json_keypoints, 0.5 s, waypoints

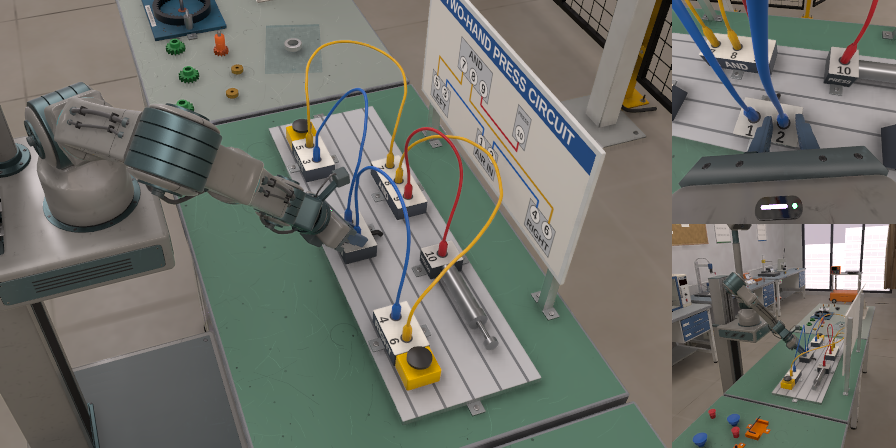R 497 -131 868, 65 17 -74, 27 -96 2, 32. Camera 133 -1070 1928, 23 66 -72, 94 -33 0
{"arm": {"points": [419.0, -151.5, 956.3, 490.3, -106.2, 867.1, 504.2, -156.6, 868.0]}}

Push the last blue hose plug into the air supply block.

{"arm": {"points": [380.7, -162.7, 978.0, 450.9, -117.7, 887.7, 464.9, -168.1, 888.7]}}
